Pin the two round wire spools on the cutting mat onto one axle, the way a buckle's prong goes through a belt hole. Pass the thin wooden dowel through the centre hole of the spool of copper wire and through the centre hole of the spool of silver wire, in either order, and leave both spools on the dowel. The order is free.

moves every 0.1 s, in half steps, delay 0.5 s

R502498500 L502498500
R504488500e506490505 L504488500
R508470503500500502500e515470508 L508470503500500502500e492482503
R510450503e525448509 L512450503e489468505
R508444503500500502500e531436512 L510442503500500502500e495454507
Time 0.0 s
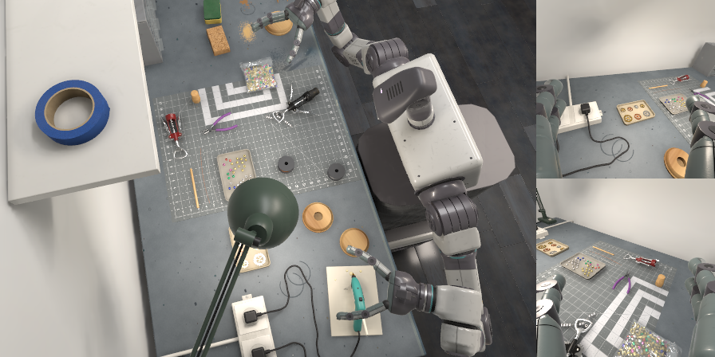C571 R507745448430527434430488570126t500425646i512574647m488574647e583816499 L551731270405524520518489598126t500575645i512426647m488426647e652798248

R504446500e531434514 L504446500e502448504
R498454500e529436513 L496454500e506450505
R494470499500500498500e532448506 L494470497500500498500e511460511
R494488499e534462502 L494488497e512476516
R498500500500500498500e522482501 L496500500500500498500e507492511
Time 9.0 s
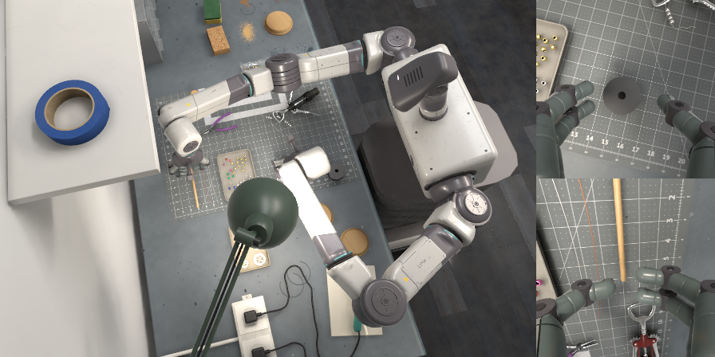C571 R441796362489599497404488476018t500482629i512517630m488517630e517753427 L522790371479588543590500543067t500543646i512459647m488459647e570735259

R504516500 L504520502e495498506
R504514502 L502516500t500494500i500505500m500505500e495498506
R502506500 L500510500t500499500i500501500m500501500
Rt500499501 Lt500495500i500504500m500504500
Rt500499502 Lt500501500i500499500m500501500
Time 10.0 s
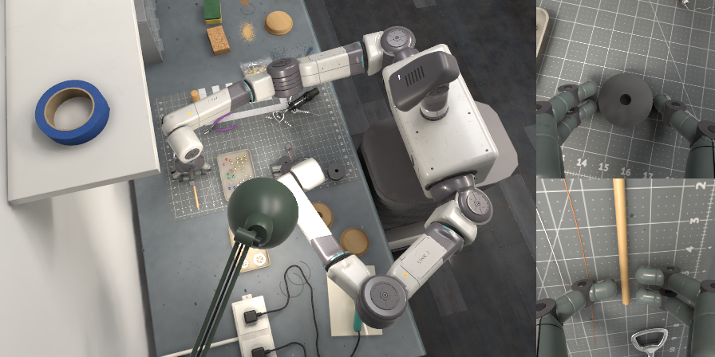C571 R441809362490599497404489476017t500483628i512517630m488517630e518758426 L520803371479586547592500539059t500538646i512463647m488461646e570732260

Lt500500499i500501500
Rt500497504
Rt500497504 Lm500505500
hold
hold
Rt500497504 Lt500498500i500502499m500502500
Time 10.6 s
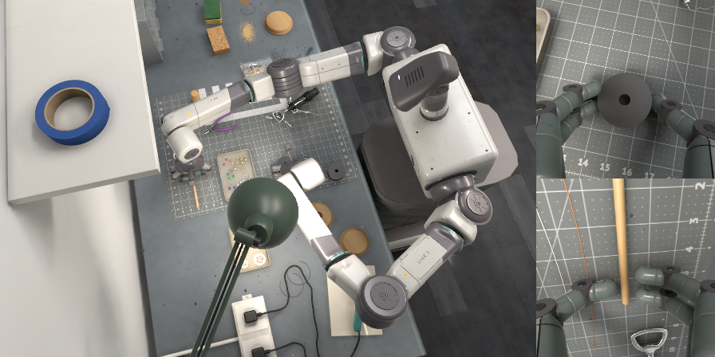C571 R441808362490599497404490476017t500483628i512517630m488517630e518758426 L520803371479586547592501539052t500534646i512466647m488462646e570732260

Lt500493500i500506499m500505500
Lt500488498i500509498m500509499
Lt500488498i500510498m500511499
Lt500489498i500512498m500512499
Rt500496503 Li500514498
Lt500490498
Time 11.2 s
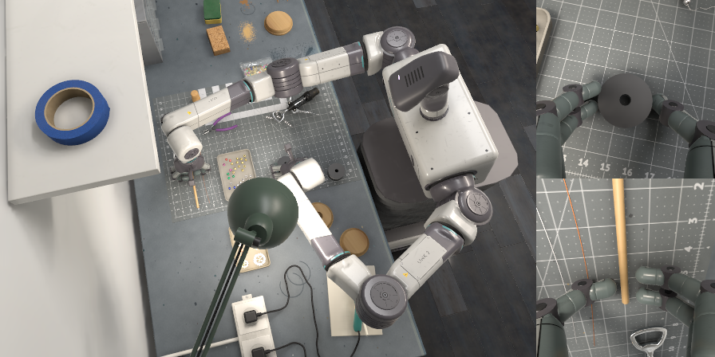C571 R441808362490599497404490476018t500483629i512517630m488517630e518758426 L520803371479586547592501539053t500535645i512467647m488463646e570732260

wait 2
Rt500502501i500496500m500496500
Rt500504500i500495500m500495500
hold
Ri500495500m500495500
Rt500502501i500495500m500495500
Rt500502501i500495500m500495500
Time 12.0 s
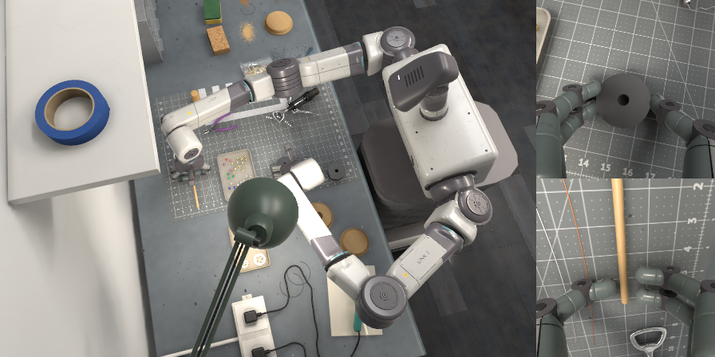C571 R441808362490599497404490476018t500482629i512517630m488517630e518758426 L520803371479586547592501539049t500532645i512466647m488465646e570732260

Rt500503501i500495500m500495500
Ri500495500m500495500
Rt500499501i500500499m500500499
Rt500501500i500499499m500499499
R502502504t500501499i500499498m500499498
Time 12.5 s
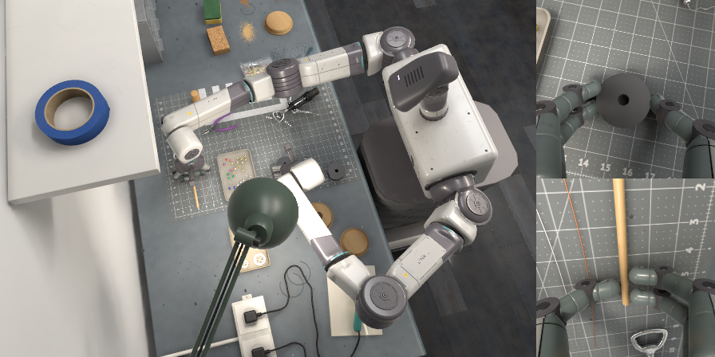C571 R441809362490599497404490476008t500486628i512511630m488511630e518758426 L520803371479586547592501539049t500532645i512466647m488465646e570732260

R504494504t500502500i500497499m500497499
R502488502
R502480502
R504476500t500503499
R504474502
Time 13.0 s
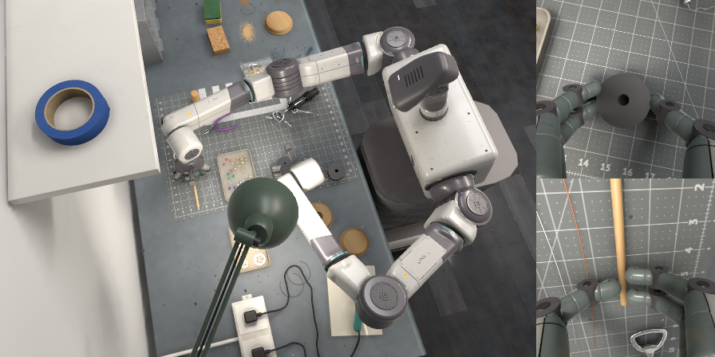C571 R441809362490599497404489476004t500487628i512508630m488508630e518758426 L520803371479586547592501539049t500532645i512466647m488466646e570732260

R504474502t500504498
R504472502
R504476500
R504484500
hold
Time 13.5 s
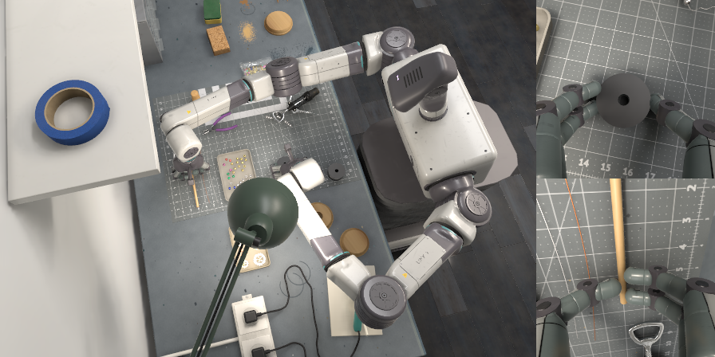C571 R441806362490599497404489476002t500487629i512507630m488507630e518757426 L520803371479586547592501539049t500532645i512467647m488466646e570732260

hold
R509482505 L506492501
R517464508498502500500t500505497i500496499m500496499 L506480501
R527446513490504501500t500507496i500495498m500495498 L504462500502498498500t500488497m500506499
R540440519482506502500 L502454500506496499500
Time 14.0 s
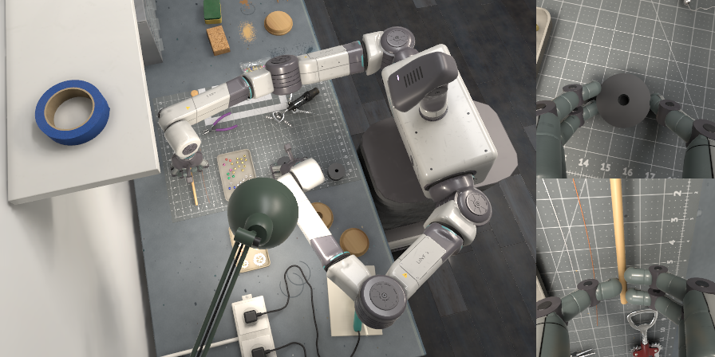C571 R441800362490599497404489476002t500488629i512507630m488507630e518754426 L520803371479586547592501539049t500532645i512467647m488466646e570732260

R561440529473508503500t500508495i500494497m500494497 L500448496512494499500
R576450535469510505500 L501444492518492498500e527494475
R588468542467512504500 L502444486523490497500e534498470
R594484543465512504500e538578605 L500444482525488497500e538500466
R596494543463512504500e551578602 L499446478525488497500e542500465
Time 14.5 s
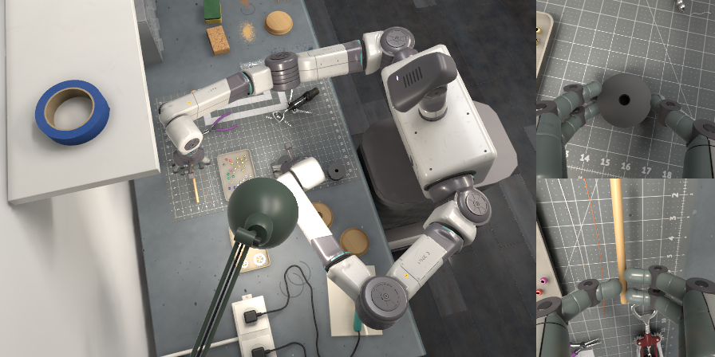C571 R443794363489599495403488477002t500488629i512507631m488507631e517755431 L520800371480586548592499540048t500533645i512467647m488467646e571731259

R596498541463512504500e561572600 L501448476525488497500e544500467
R594498541465512504500e569562599 L501450476525488497500e544506469
R596500541463512506500e579554600 L499452474527488497500e544516469
R594500541463512506500e591544601 L499452474527488497500e542518471
R596500543465512506500e601530602 L499452474525488497500e541516475
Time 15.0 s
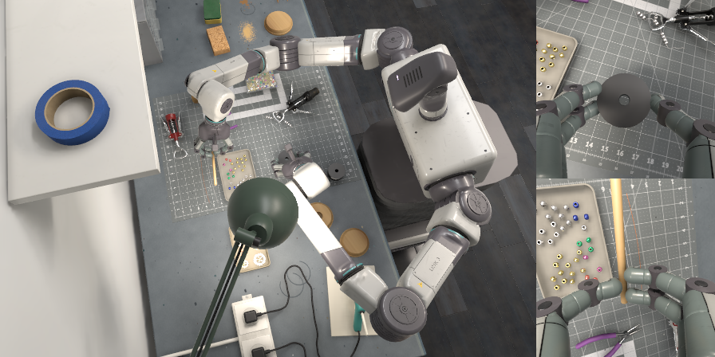C571 R463783372483594469403479491002t500488629i512507631m488507631e521770460 L520785368477577559588491546048t500532645i512467647m488467646e579728252

R594498541467512506500e607514599 L499450478524488499500e537516478
R590500539471510507500e611484601 L498450484524488499500e530514483
R577500531477508505500e599464588 L496448498525488497500e517506490
R564498525481506504500 L493446509523490497500e504504496
R546500519488502503500 L491456523520492498500e490504503
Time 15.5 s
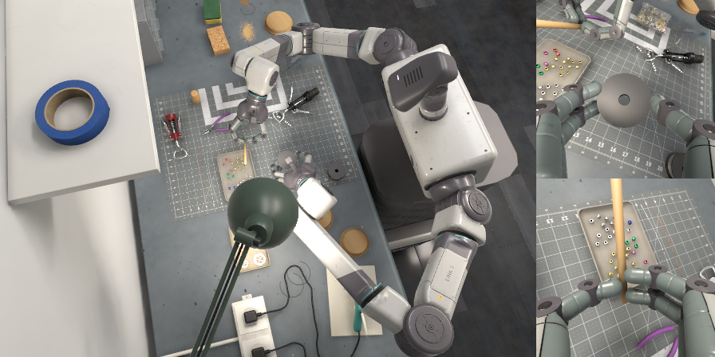C571 R487783383472578443404473510002t500488629i512507631m488507631e541785488 L519772362471563573582477552048t500532645i512467647m488467646e592729244

R529500513494500501500 L490466533516492498500e479496510
R515500506 L494474536510494499500e472492515
R508498503 L496484534e472490515
L497494526
L500500518
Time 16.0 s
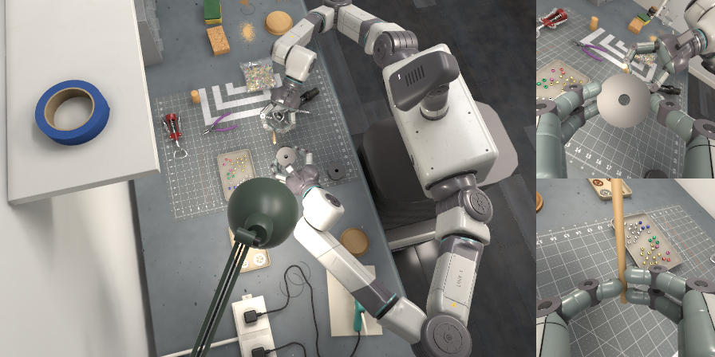C571 R509782392462560429407472525002t500488629i512507631m488507631e568780513 L518758360464547581576464554048t500532645i512467647m488467646e600730240

hold
hold
L502498498
hold
R502498500
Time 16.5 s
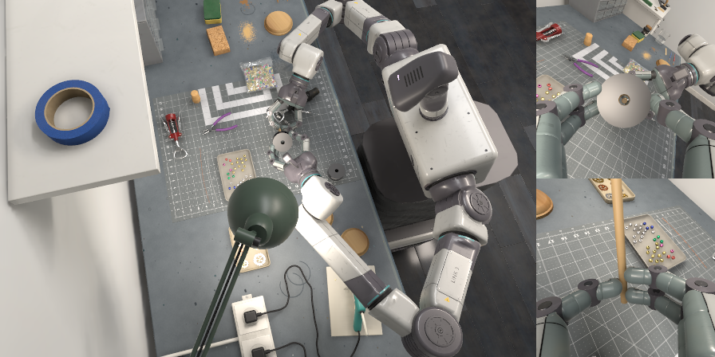C571 R513783393462558428408472526002t500488629i512507631m488507631e573778516 L515753368461540583573459554048t500532645i512467647m488467646e594727243

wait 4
L504500498
L504504500
L504506502
Rt500509493 L504504504
hold
L502498500
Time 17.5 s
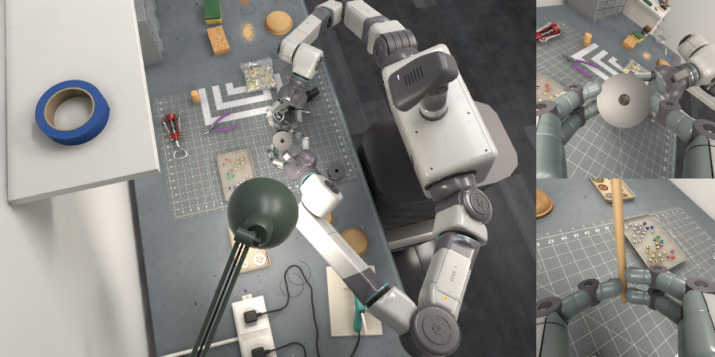C571 R513783393462558428408472526002t500488629i512507631m488507631e573778516 L515754369461540583573459554048t500532645i512467647m488467646e593727244

hold
hold
L502498500
L502502504
L503506506
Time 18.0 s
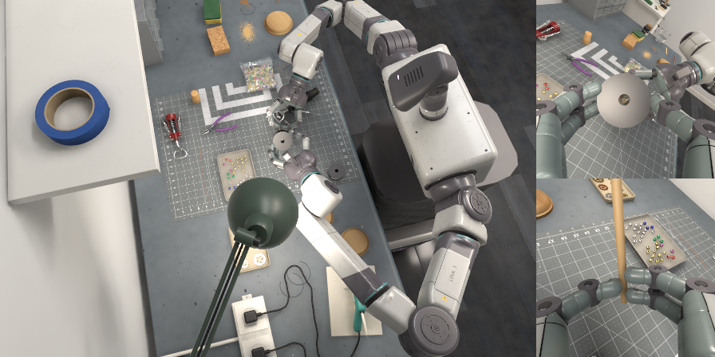C571 R512783393462558428408472526002t500488629i512507631m488507631e573778516 L516755369461540583573459554048t500532645i512467647m488467646e593727244

L503508508
L503508510
L501510512
L500518516
L501526522
L501534530
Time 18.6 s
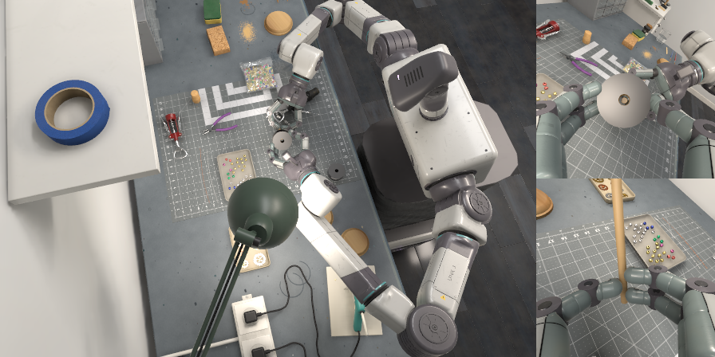C571 R513783393462558428408472526002t500488629i512507631m488507631e573778516 L516757370461540583573459554048t500532645i512467647m488467646e592727244

Rm500495498 L500538534
L500540536
L500536534
L501532530
L501522522
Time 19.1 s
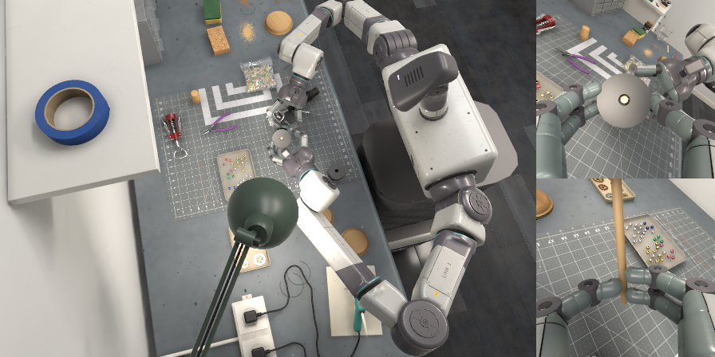C571 R513783393462558428408472526002t500488629i512507631m488507631e573778516 L515761374461540583573459554048t500532645i512467647m488467646e588727246

L502516514
L503510510
hold
hold
hold
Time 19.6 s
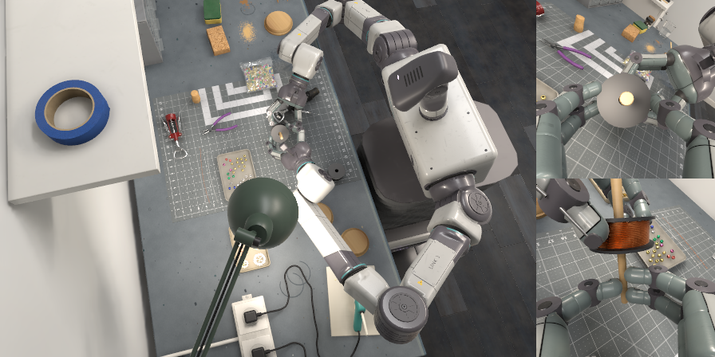C571 R512783393462558428408472526002t500488629i512507631m488507631e573778516 L514772384461540583573459554048t500532645i512467647m488467646e579728253

hold
L502498500t500491498i500510498m500504500
Lt500497500i500503500m500501500
Lt500501500i500499500m500499500
Lt500501500i500499500m500499500
Lt500502500i500498500m500498500
Lt500502500i500498500m500498500
Lt500507500i500495500m500494500
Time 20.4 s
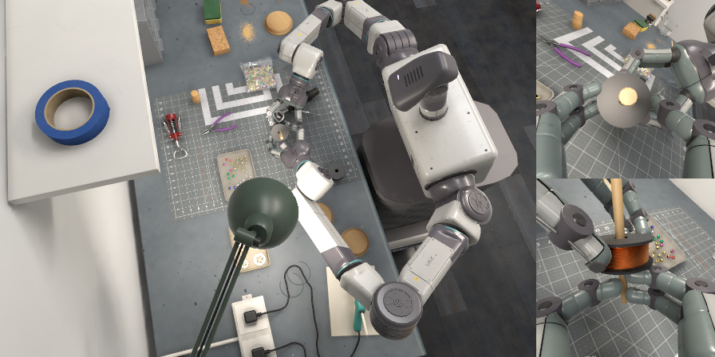C571 R513783393462558428408472526002t500488629i512507631m488507631e573778516 L514775386461540583573459554049t500532645i512467647m488466646e576727255

Lt500507500i500494500m500493500
Lm500495500
Lm500498500
L504498496t500503500i500498499m500499500
L516498484t500506500i500495499m500495500
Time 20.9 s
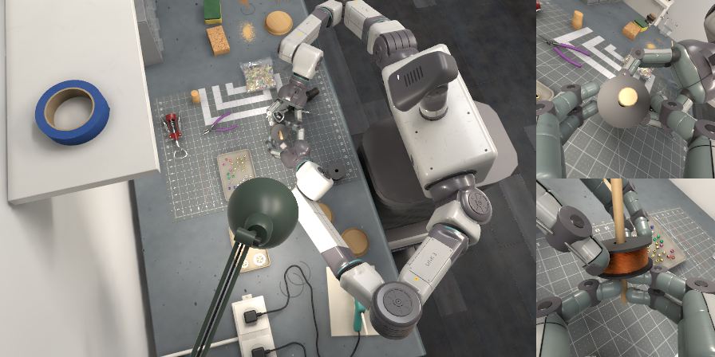C571 R512783393462558428408472526002t500488629i512507631m488507631e573778516 L514775386461540583573459554054t500535646i512464647m488464646e576728255

L528500471500502500500t500505500i500495500
L539502456494506501500i500496500
L550504449487512505500
L560504453479518506500
L567506459473522507500
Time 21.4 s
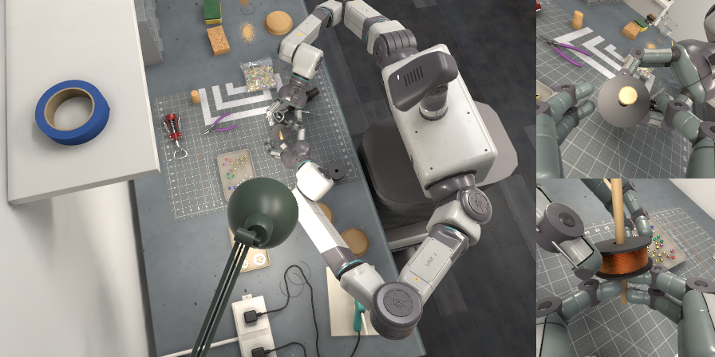C571 R512783393462558428408472526002t500488629i512507631m488507631e573778516 L515775385461540583573459554067t500543646i512459647m488458646e577728255

L568506470469524506500
L569508478469526506500
L567510482469526506500
L568510484469526506500
L566508485471524507500
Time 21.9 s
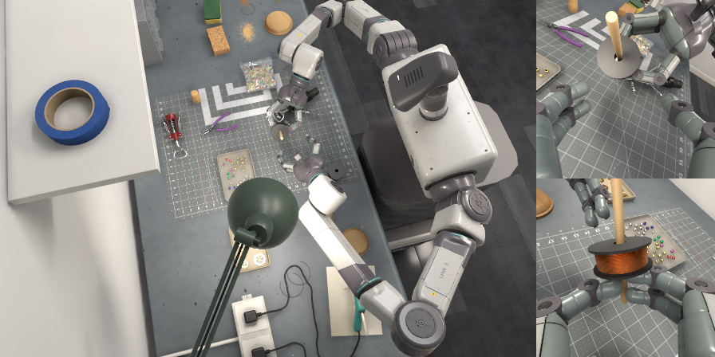C571 R513783393462558428408472526002t500488629i512507631m488507631e573778516 L527777374468548581579467551076t500547646i512454647m488454646e588729246

L568508486471526507500
L568510484471526507500
L566514485471522505500
L558522489475520505500
L543528491479516504500
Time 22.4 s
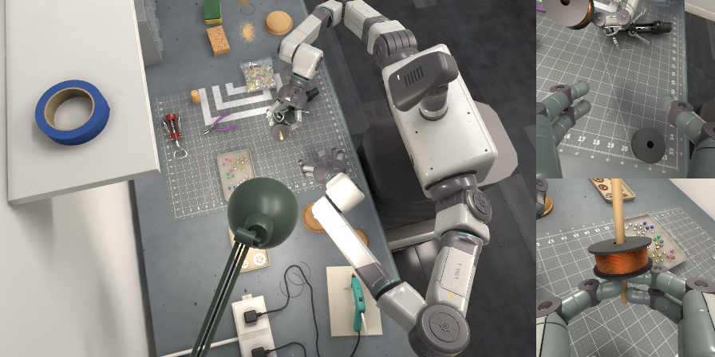C571 R512783393462558428408472526002t500488629i512507631m488507631e573778516 L545780368481568571591485538076t500547646i512454647m488454646e596721244

L527528493486512502500
L512524497490508503500
L506514499494506501500
hold
hold
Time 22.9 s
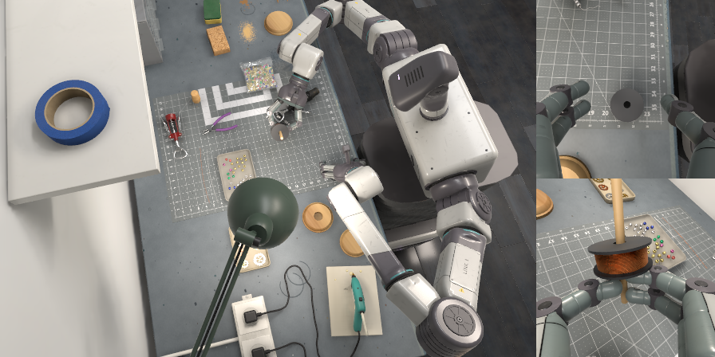C571 R513783393462558428408472526002t500488629i512507631m488507631e573778516 L561785364490582556598498521076t500547646i512454647m488454646e598713246

L500512504t500497500i500503500m500503500
L495530506t500498500i500502500m500502500
L493542505t500494500i500505500m500505500
L496542504t500499500i500501500m500501500e471518511
L500536504t500495500i500504500m500504500
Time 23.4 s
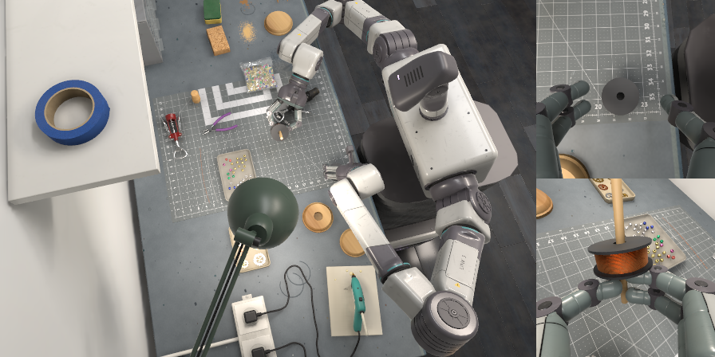C571 R512783393462558428408472526002t500488629i512507631m488507631e573778516 L564790364492586551599500515076t500547646i512454647m488454646e595710249

L502526502t500498500i500502500m500502500
L502518500
L502514498t500494499i500505500m500505500
L500508498t500499500i500501500m500501500
Lt500494499i500505499m500505500
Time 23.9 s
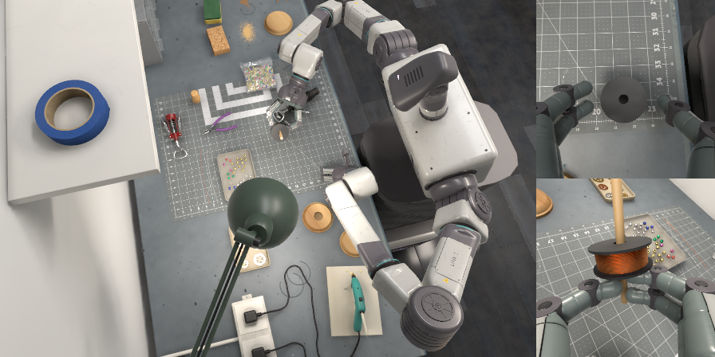C571 R512783393462558428408472526002t500488629i512507631m488507631e573778516 L562799365493586551599500515068t500543646i512457647m488457646e589712251

Ri500495498 Lt500502500i500501500m500501500
Lt500498500i500502500m500503501
Lt500495501i500505501m500505501
Lt500495500i500505500
Lt500495500i500505500
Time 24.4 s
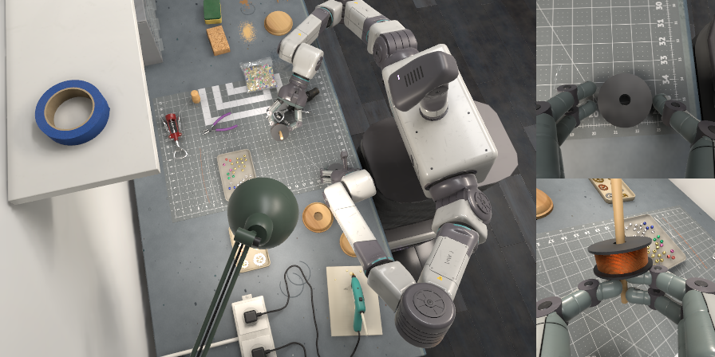C571 R513783393462558428408472526002t500488629i512507631m488507631e573778516 L562803365492586551599500515060t500538645i512461647m488460646e586713253

Lt500501500i500501500m500505500
hold
Lt500498500i500502500m500502500
Lt500492499i500506499m500505500
Lt500487497i500509498m500509499
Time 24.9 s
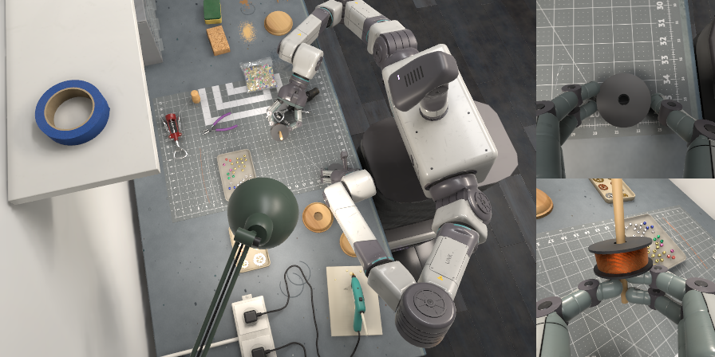C571 R513783393462558428408472526002t500488629i512507632m488507632e573778516 L562803365491586551599501515054t500534646i512465647m488462646e586713253

Lt500487497i500510498m500511499
Li500512498m500512499
Li500514498
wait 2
L506484501
L504464500502498496500
L496442500508494497500
L491432495515488496500t500488498m500507499
L477424493521482494500
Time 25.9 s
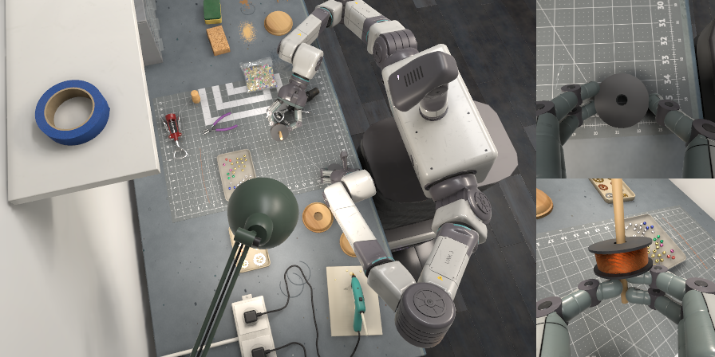C571 R513783393462558428408472526002t500488629i512507632m488507632e573778516 L562803365491586551599501515049t500531645i512465647m488464646e586713253

L461424491527478495500
L449430490529478493500
L447440490529478493500
L445444490529476493500
L445446490529476493500
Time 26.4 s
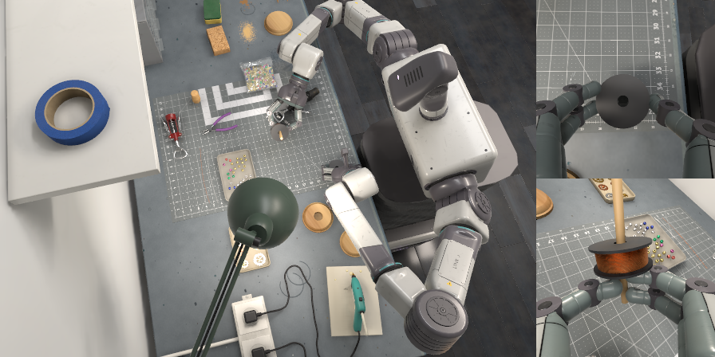C571 R513783393462558428408472526002t500488629i512507632m488507632e573778516 L561793365491583555598498520048t500532645i512467647m488466646e593713248

L447446490529476493500
L445444492529476495500
Ri500494497 L444444494527478495500
L440444497529476493500
L437450507527478493500
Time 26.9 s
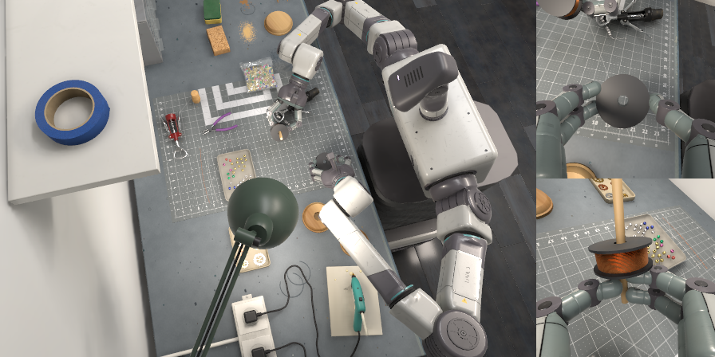C571 R512783393462558428408472526002t500488629i512507632m488507632e573778516 L547775363482568571592485537048t500532646i512467647m488466646e604721240

L436454517525480495500
L443464526518484498500
L452474529512490499500
L471490527
L483502522502498500500
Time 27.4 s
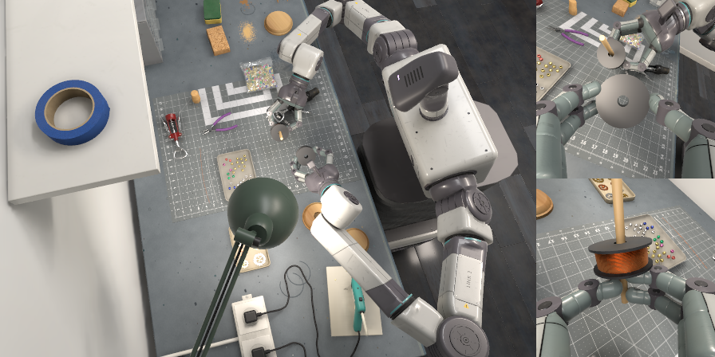C571 R513783393462558428408472526002t500488629i512507632m488507632e573778516 L531761361470550581580468550048t500532646i512467647m488466646e606726238

L495502511
hold
hold
hold
L502500502
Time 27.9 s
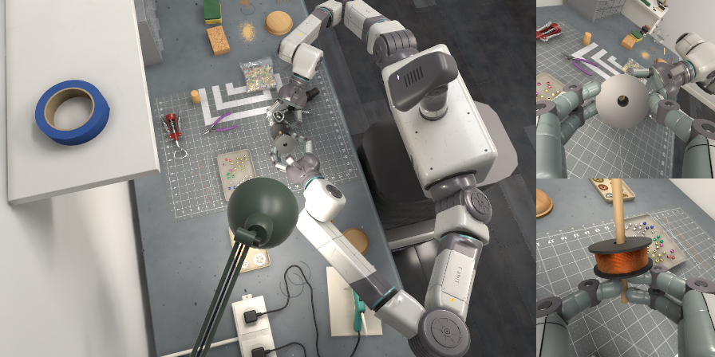C571 R512783393462558428408472526002t500488629i512507632m488507632e573778516 L517753367462540583574458554048t500532646i512467647m488466646e596725242

L502502504
L501506506
L501508508
L501508508
L503508510
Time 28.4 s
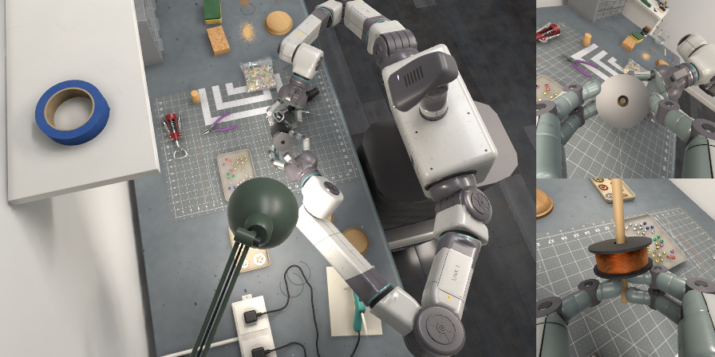C571 R513783393462558428408472526002t500488629i512507632m488507632e573778516 L516754368461539583573459554048t500532646i512467647m488466646e594725243

L503508510
L503512512
L500518516
L501526524
L501532530
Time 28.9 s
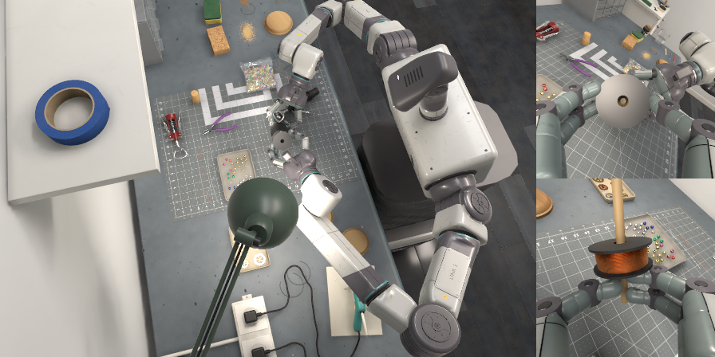C571 R513783393462558428408472526002t500488629i512507632m488507632e573778516 L516756370461539583573459554048t500532646i512467647m488466646e593725244

L500538534
L501534530
L501526524
L502516516
L503512510
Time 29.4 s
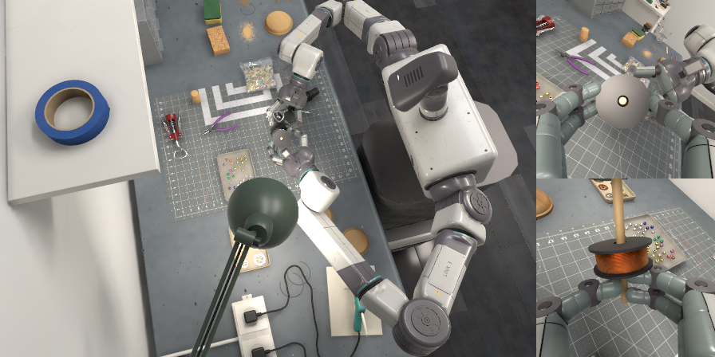C571 R513783393462558428408472526002t500488629i512507632m488507632e573778516 L515762375461539583573459554048t500532646i512467647m488466646e588725247

L503504506
hold
L502496498
hold
hold
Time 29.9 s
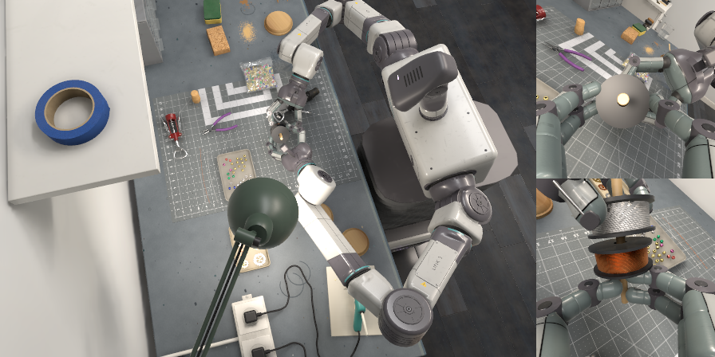C571 R512783393462558428408472526002t500488629i512507632m488507632e573778516 L515770382461539583573459554048t500532646i512467647m488466646e581726251

hold
Rt500511492i500492495m500492496 Lt500494499i500506499m500504500
Ri500491495 Lt500499500i500501500m500501500
Lt500501500i500499500m500499500
Lt500502500i500498500m500498500
Lt500502500i500498500m500498500
Lt500503500i500497500m500497500
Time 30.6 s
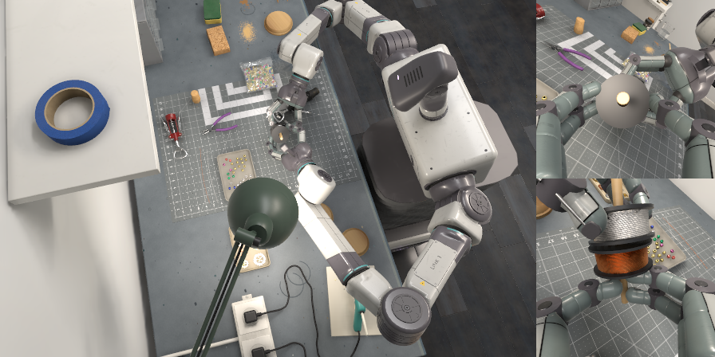C571 R512783393462558428408472526002t500488629i512507632m488507632e573778516 L515770383461539583573459554048t500532646i512467647m488466646e580727252

Lt500508500i500494500m500493500
Lm500494500
Lm500497500
Lm500501500
L509498493t500505500i500495500m500497500
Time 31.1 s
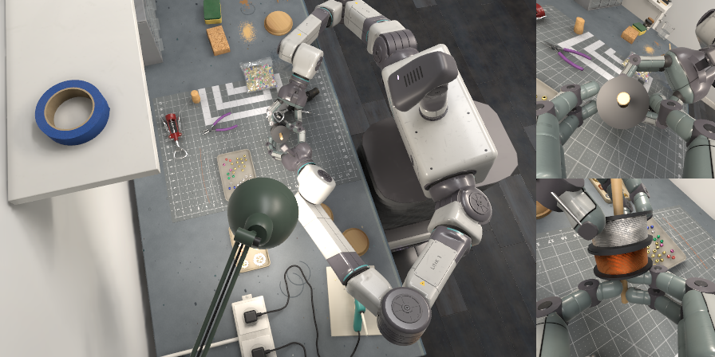C571 R513783393462558428408472526002t500488629i512507632m488507632e573778516 L515770383461539583573459554053t500534646i512464647m488463647e580727252

L519500478t500506500m500496500
L530500463496502502500
L540498450490504503500
R496492498 L543490443481506506500
R483484492 L537484440473510507500
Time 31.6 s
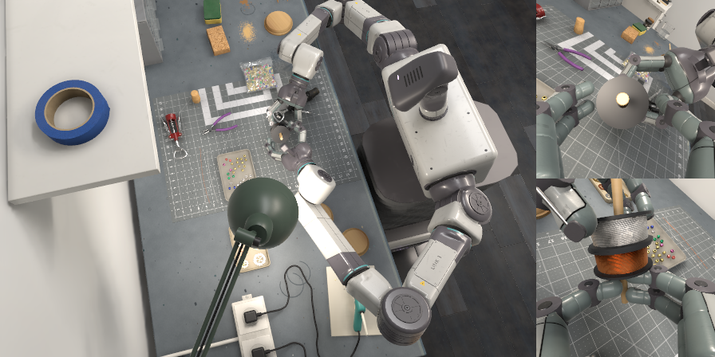C571 R513783393462558428408472526002t500488629i512507632m488507632e573778516 L515770383461539583573459554066t500541646i512459647m488458647e580727252

R465476486502498500500 L531474441467512508500
R452470480502496500500 L525466442463514508500e547460491
R438464475502496500500 L519460444463514508500e543464493
R429460470502496500500 L516458448465512508500e536466498
R422462465502494500500 L515460453469510506500
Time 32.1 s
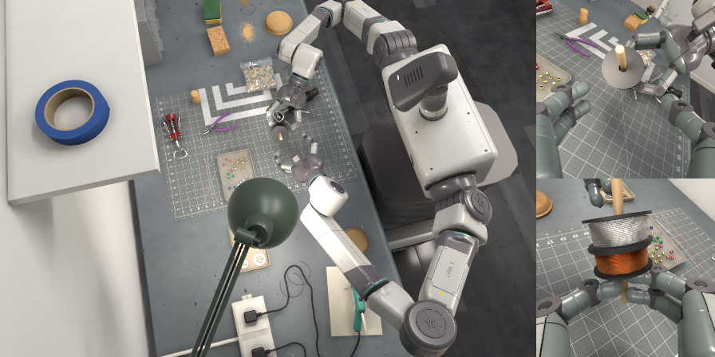C571 R512782393462558428408472526002t500488629i512507632m488507632e573778516 L522771372462544581575464555075t500547646i512455647m488454647e591724245

R418468464502494502500 L515464459475510507500
R416480464502496502500 L512472465481508506500
R414492464502496500500 L509476473486504502500
R412504464502496500500 L506484483490502501500
R412518464502496502500
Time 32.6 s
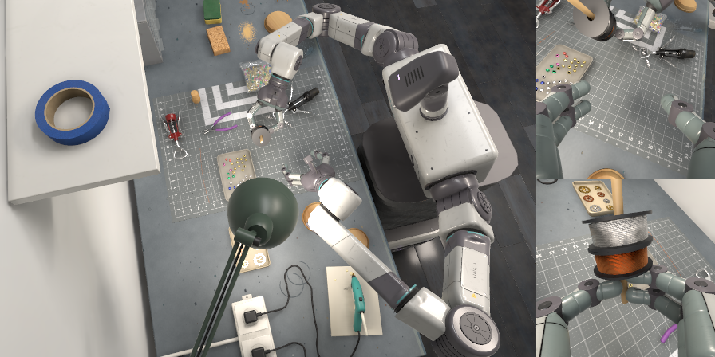C571 R495774386465559428407472522002t500488629i512507632m488507632e556783504 L529762356466567566584490553076t500547646i512455647m488454647e605713243

R414528464502496502500 L502496498
R417534466502496502500e468510432
R421540469502496502500
R423550469502496502500
R433554472504496502500
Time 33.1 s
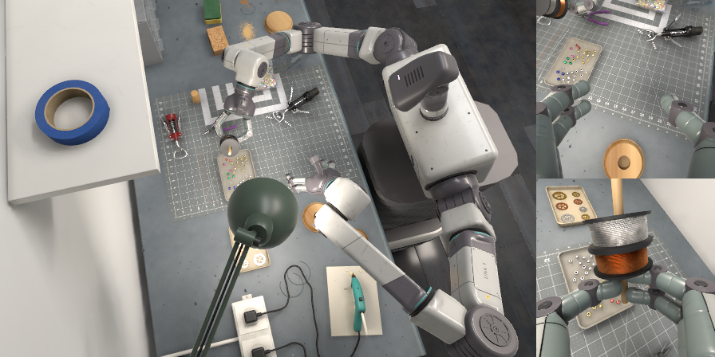C571 R472772376469561427406472517002t500488629i512507632m488507632e539784486 L531757348467575558587500550076t500547646i512455647m488454647e612710242

R444556477506496503500
R460548483513496506500
R477532489525498507500
R489516495531500508500
R494510497533500508500
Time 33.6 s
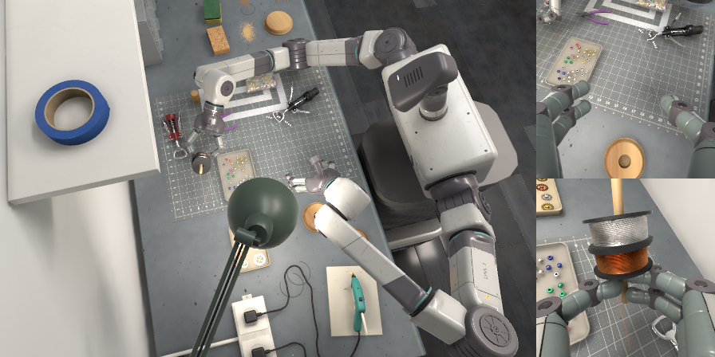C571 R452783368472562427405471512002t500488629i512507632m488507632e531785469 L531756348467575558587500550076t500547646i512455647m488454647e612710242

R496512498533500508500
R498510496533502510500
R500512496533502510500
R500510496533500508500i500490493
R500508498533500508500
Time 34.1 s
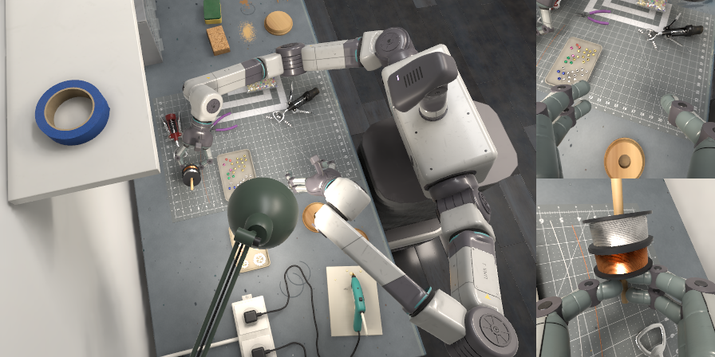C571 R442795363471574440406465502002t500488629i512507632m488507632e526781460 L531756348467575558587500550076t500547646i512455647m488454647e612710242

R502508498533500508500
R504506498529500507500
R502506498527500507500
R502504500522500505500
R502504500516500504500
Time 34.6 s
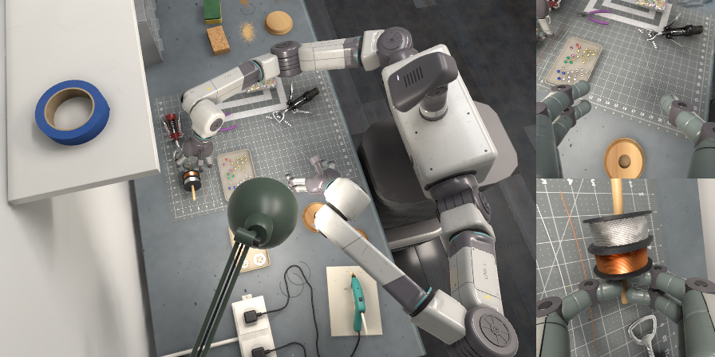C571 R441799363464586465410458490002t500488629i512507632m488507632e521773455 L531757348467575558587500550076t500547646i512455647m488454647e612710242

R504502500512500503500
hold
R502498502
hold
hold
